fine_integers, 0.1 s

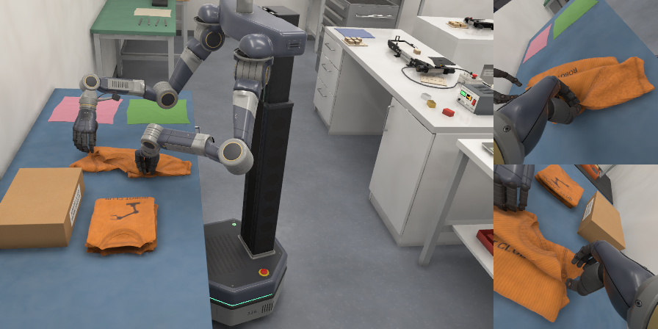R 583 -90 868, 0 0 -100, 35 94 0, 33, tips 15 23 124, 21 71 125, 4 71 126, -12 71 122, -27 74 109. L 393 71 818, 0 0 -100, 1 100 0, 0, tips 14 -45 121, 17 -59 125, 5 -55 124, -12 -52 122, -27 -54 109. Base. Camera 691 1473 1727, -38 -77 -52, -91 40 7
58268,-8994,86791,5574,30907,15,3324,1530,2292,12422,2135,7098,12532,428,7134,12565,-1248,7115,12184,-2727,7353,10942,39268,7085,81801,-132,-31414,-27,0,1383,-4459,12143,1653,-5897,12503,460,-5528,12355,-1244,-5247,12169,-2724,-5419,10927,0,0,0

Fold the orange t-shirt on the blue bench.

58369,-8674,85641,5570,30919,10,3352,1535,2300,12495,2134,7059,12591,431,7142,12562,-1245,7123,12181,-2714,7351,10944,39286,7086,81717,-119,-31418,-35,0,2083,-7486,10352,2008,-3602,11504,500,-4767,11968,-1245,-5243,12173,-2712,-5416,10928,1,5,-2
